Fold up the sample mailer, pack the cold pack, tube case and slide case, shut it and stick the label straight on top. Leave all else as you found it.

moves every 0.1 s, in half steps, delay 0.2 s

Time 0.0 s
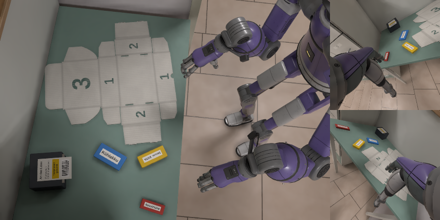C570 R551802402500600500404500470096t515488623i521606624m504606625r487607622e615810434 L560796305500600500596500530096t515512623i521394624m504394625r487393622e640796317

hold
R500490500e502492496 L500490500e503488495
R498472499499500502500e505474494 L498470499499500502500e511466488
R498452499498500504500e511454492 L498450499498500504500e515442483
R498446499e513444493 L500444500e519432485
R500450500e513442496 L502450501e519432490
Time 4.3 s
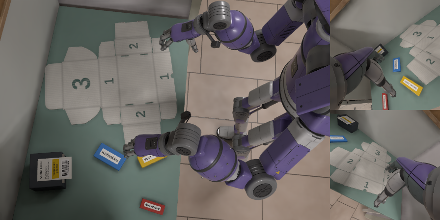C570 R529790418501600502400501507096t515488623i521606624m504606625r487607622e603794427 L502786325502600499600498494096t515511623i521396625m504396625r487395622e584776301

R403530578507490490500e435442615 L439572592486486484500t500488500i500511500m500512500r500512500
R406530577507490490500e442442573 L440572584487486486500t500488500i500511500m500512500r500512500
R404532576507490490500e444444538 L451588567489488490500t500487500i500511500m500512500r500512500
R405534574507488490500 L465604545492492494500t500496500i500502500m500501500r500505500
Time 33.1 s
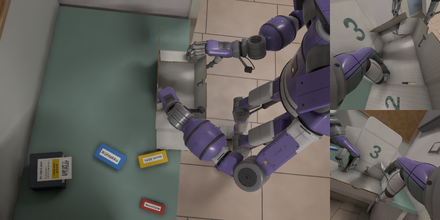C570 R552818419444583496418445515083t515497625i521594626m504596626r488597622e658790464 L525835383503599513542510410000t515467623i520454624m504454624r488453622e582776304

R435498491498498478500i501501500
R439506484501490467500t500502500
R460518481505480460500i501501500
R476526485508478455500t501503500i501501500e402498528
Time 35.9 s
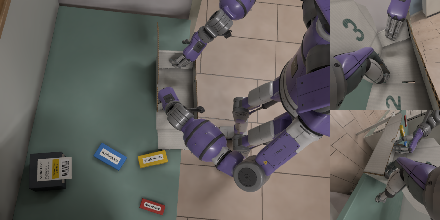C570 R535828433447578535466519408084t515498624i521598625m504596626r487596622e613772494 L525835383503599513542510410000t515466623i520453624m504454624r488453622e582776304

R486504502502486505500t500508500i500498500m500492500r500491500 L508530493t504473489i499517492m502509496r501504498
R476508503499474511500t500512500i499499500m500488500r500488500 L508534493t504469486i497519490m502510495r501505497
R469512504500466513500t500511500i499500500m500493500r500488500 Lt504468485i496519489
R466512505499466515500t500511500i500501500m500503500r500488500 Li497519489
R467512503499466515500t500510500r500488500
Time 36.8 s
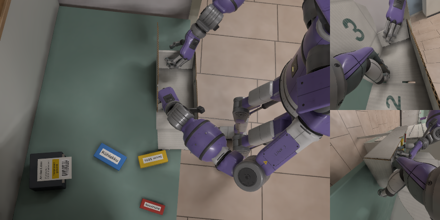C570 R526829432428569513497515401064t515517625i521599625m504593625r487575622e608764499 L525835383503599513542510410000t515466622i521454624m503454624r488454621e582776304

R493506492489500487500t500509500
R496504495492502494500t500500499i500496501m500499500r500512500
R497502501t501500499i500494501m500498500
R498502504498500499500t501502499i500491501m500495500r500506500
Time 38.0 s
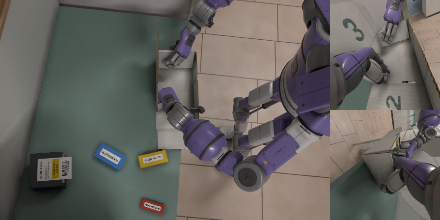C570 R525831432433574503500504400045t516532623i521593626m504588625r487587622e602758500 L525835383503599513542510410000t515466622i521454624m503454624r488454621e582776304

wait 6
R499502502
hold
hold
R498502504t500501500i500496500
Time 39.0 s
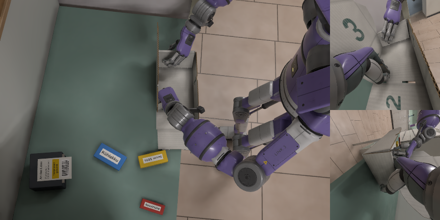C570 R525831433433574502500503400044t516532623i521593626m504588626r487587622e601757500 L525835383503599513542510410000t515466622i521454624m503454624r488454621e582776304

Rt500502500i500495501r500499500
Rt500503499i500495500m500499499
R499500502t500504499i500494500m500498499r500499500
Rt500504499i500493500m500498500r500498500
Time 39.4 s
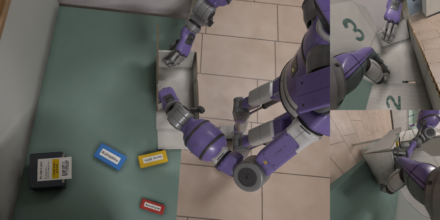C570 R525831433433574502500503400043t516532623i521593626m504588626r487586622e601757501 L525835383503599513542510410000t515466622i521454624m503454624r488454621e582776304

R499502502t500505499i500493500m500498500
R498502504500502500500t500505499i500492500m500497500
R500502504t501506499i499492501m500497500r500498500
Rt501506498i499491500m500496500r500498500
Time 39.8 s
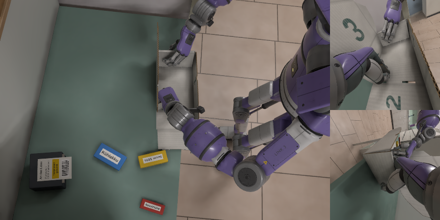C570 R525831433433574502500503400036t516537622i521590626m504586625r487585622e601757501 L525835383503599513542510410000t515466622i521454624m503454624r488454621e582776304

Rt501506498i500491500m500496500r500497500
Rt500505498i500491499
R498502504t500505498i500491499m500496499r500497499
R499502506t500505498i500490499m500496499r500497499
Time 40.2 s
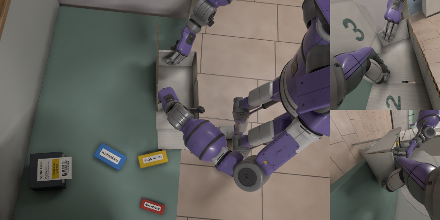C570 R525831434433574503500503400026t517544620i521586626m504583625r487582622e602757501 L525835383503599513542510410000t515466622i521454624m503454624r488454621e582776304

Rt500505498i500489499m500495499r500497500
Rt501506498i500488499m500495499r500497500
R499500506t501506498i500487499m500494499
Rt501507497i500486499m500493499r501500500
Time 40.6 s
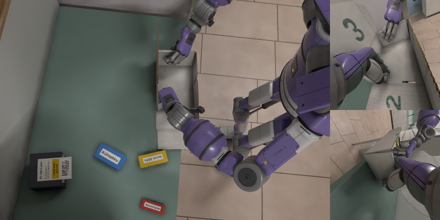C570 R525831434433574503500503400020t517548618i521585625m504581625r487578621e602757501 L525835383503599513542510410000t515466622i521454624m503454624r488454621e582776304

R499502506t501509497i499485499
Rt501510496i499484499m500492499r500499500
Rt501511495i499483498r500497500
Rt501512494i500482498m500491498r500496500
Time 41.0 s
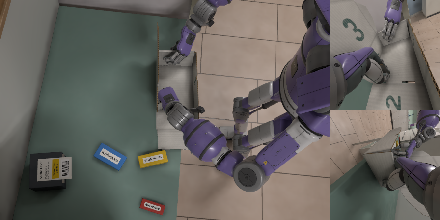C570 R525831434433574502500503400019t517549619i521584625m504581625r488578621e602757501 L525835383503599513542510410000t515466622i521454624m503454624r488454621e582776304

Rt502513493i500481497m501490498r500498500
Rt502514492r500499500
Rt502515492i500480497
Rt502516491m500490498
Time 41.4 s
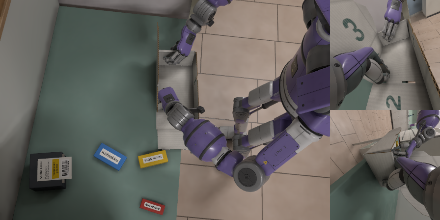C570 R525831434433574502500503400018t517549619i521583625m504580625r488576622e602757501 L525835383503599513542510410000t515466622i521454624m503454624r488454621e582776304

R499502506t502517491i500480497m500489498r500498500
Rt502518490i500480497r500496499
Rt502518490i499480497m500489498r500494499
Rt502518490
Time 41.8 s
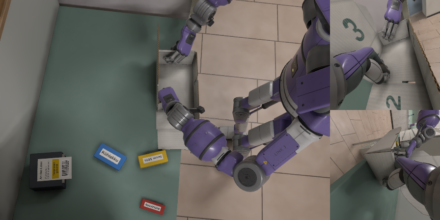C570 R525831434433574503500503400014t517551619i521580625m504578625r488576622e602757501 L525835383503599513542510410000t515466622i521454624m503454624r488454621e582776304

Rt502519490m500490498r500495499
R499500502i500484497m501491498r500495499
Rt503519490m501491498r500495499
Rt503519489i500486497
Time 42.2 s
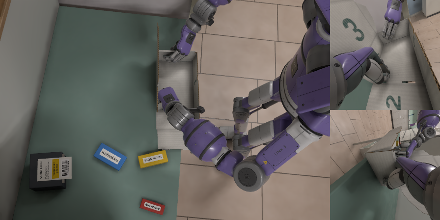C570 R525831435433574503500504400005t516554618i520573625m504573624r487573621e602756501 L525835383503599513542510410000t515466622i521454624m503454624r488454621e582776304

Rt503520488i500486496
Rt503521487i500485496m500490497e513516498
Rr501495499e525530495
Re530536491
Re529536488
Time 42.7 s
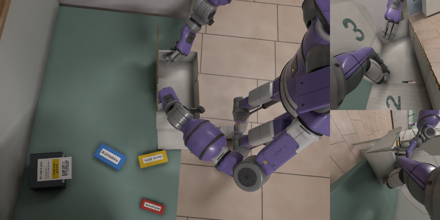C570 R525831435433574503500504400004t517554619i521573625m504573625r487573621e603757501 L525835383503599513542510410000t515466622i521454624m503454624r488454621e582776304

Re530538486
Re532540483
Re533542479
Re534544473
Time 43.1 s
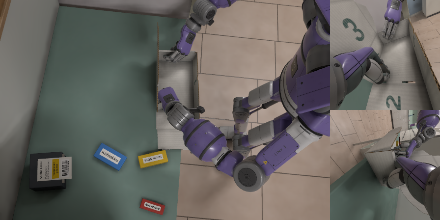C570 R525831435433574503500504400004t517554619i521573625m504573625r488573621e609765499 L525835383503599513542510410000t515466622i521454624m503454624r488454621e582777304

Re534546470
Re533548463
Re526540466
hold
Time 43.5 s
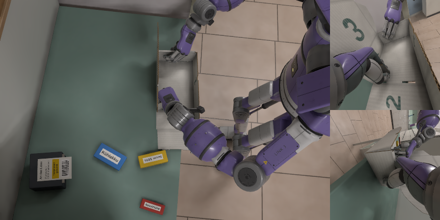C570 R525831435433574503500503400004t517554619i521573625m504573625r488573621e616773494 L525835383503599513542510410000t515466622i521454624m503454624r488454621e582776304

hold
hold
R499502502503502499500
R499504502506502501500
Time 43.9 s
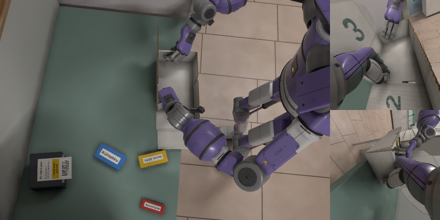C570 R525831435433574503500504400004t517554619i521573625m504573625r488573621e619778490 L525835383503599513542510410000t515466622i521454624m503454624r488454621e582776304

R501512507511502510500
R503522511515500519500
R503528511512500515500
R501534512t503520488i499482495m500489497r500496499
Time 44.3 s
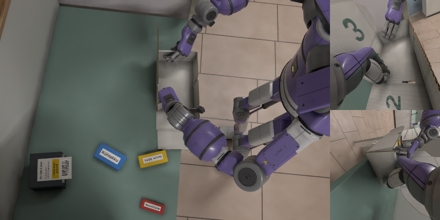C570 R525831435429570506499508400004t517555619i521574625m504573625r488573621e620779489 L525835383503599513542510410000t515466622i521454624m503454624r488453621e582776304

R501536512
hold
hold
R501534512
